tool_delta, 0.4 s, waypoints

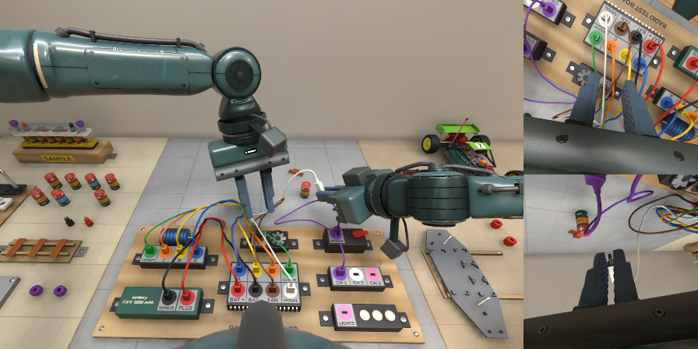R 127 376 345, -45 64 62, -80 1 -60, 8. L -5 330 275, 16 94 -30, -96 7 -29, 26. Base. Head 0 43. Camera 1295, 0 68 73, 100 0 0

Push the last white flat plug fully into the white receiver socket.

R455590552500500500492 L416527433511529471500 B500500500
